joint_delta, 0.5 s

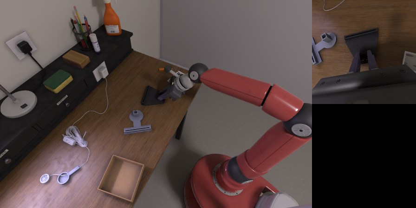R joints 125 12 128 108 12 46 145, 521 36 26, 54 32 -78, 51 -86 0, 20. Torso joints 153. Camera 188 413 662, 41 -41 -81, -72 -69 -1

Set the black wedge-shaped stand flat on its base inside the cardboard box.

R457506505423505591485492
